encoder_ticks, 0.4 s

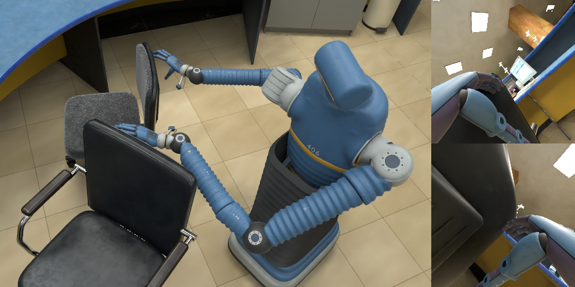R joints -44 18 60 109 -41 -33 94, 70 -1003 652, 20 -77 -61, 16 -59 79, 116, tips 15 -27 139, 23 111 142, 6 111 142, -10 112 137. L joints 67 -16 -86 86 -27 -51 80, 573 -588 809, 56 -60 -58, -39 42 -82, 116, tips 15 27 139, 23 -111 142, 6 -111 142, -11 -112 138. Torso joints 224. Camera 1101 366 2123, -48 -42 -77, -73 68 8
1544,2250,2732,3294,1581,1676,3114,116,15,-27,139,23,111,142,6,111,142,-10,112,137,2811,1869,1068,3024,1737,1470,2956,116,15,27,139,23,-111,142,6,-111,142,-11,-112,138,224

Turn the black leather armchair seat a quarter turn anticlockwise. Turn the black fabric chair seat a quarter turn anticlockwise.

1503,2154,2749,3367,1556,1706,3133,116,15,-27,139,23,111,142,6,111,142,-10,112,137,2782,1864,1042,3115,1729,1378,2924,116,15,27,139,23,-112,142,6,-111,142,-12,-111,138,225
